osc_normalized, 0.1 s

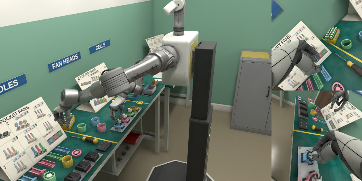R 392 205 74, -4 0 -100, 56 83 -2, 10, tips 16 37 134, 25 63 136, 7 64 135, -11 47 60. L 572 502 169, 0 0 -100, -97 26 0, 22, tips 15 -32 134, 26 -69 135, 7 -70 135, -11 -44 71. Base. Camera -268 1404 863, 37 -84 -40, -92 -39 -4

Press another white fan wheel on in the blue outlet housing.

[-0.001, 0.001, -0.017, 0.000, 0.000, 0.000, 1.00, 0.000, 0.000, 0.000, 0.000, 0.000, 0.000, 0.000, 0.000, 0.000, 0.000, 0.000, 0.000, 0.000, 0.000, 0.000, 0.000, 0.000, 0.000, 0.58, 0.000, 0.000, 0.000, 0.000, 0.000, 0.000, 0.000, 0.000, 0.000, 0.000, 0.000, 0.000, 0.000, 0.000, 0.000]
